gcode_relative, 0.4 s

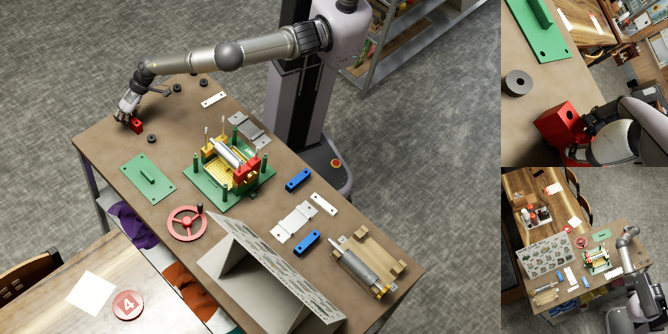R -25 -714 41, -11 -5 -99, 45 -89 0, 19, tips 12 27 106, 19 58 108, 2 58 108, -10 69 102. Base. Camera 1207 -950 1646, -47 27 -84, 42 91 6

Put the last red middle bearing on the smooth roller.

G91 G1 X32.7 Y29.2 Z55.6 A0.1 B-0.1 C12.8 S3.8
